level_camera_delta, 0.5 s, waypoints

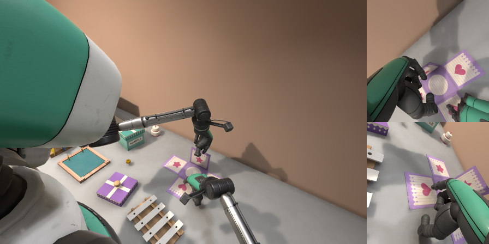R 68 616 421, -3 100 6, -40 -6 92, 39, tips 17 24 106, 16 114 120, 6 44 75, -10 40 66, -22 40 59. L 99 507 532, -23 92 -32, -50 -39 -77, 17, tips 17 -24 106, 17 -69 108, 6 -43 74, -10 -40 66, -21 -39 60. Base. Camera 628, 3 54 84, 100 -6 0

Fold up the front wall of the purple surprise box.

R499496500500500500501t500500500i499502498m500500500r500500500l501500500 L500499499500500500499t500499500i500499500m500499500r500500500l500500500 B500500500
